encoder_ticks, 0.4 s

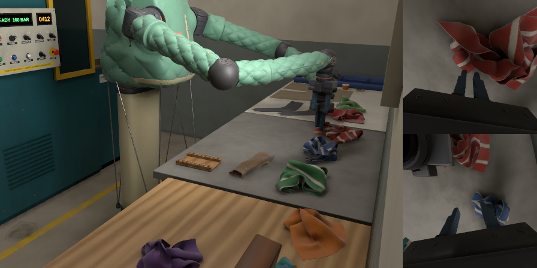R joints 72 18 -77 82 72 -95 -13, 855 52 972, 0 0 -100, 97 -26 0, 48. L joints 69 39 -85 90 73 -81 112, 829 194 847, 0 0 -100, 87 -49 0, 16. Torso joints 756. Base. Camera 1228 -1631 1393, -48 82 -32, 86 51 2
2873,2250,1176,2986,2863,970,1899,48,2830,2495,1082,3076,2880,1124,3322,16,756,0,0,2048

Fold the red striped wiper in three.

2872,2250,1176,2985,2863,970,1899,48,2817,2493,1093,3073,2871,1122,3501,16,756,0,0,2048
